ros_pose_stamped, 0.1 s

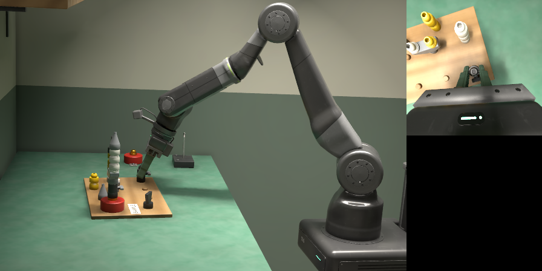R 606 -256 918, 41 -7 -91, -16 -99 0, 23. Camera 784 1613 1444, -18 -96 -21, -98 17 5
pose: {position: {x: 0.6058, y: -0.2556, z: 0.9180}, orientation: {x: 0.974, y: -0.077, z: 0.214, w: 0.018}}
gripper: {position: 0.0225}

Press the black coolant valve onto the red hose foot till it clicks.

pose: {position: {x: 0.6061, y: -0.2559, z: 0.9289}, orientation: {x: 0.974, y: -0.077, z: 0.214, w: 0.018}}
gripper: {position: 0.0001}
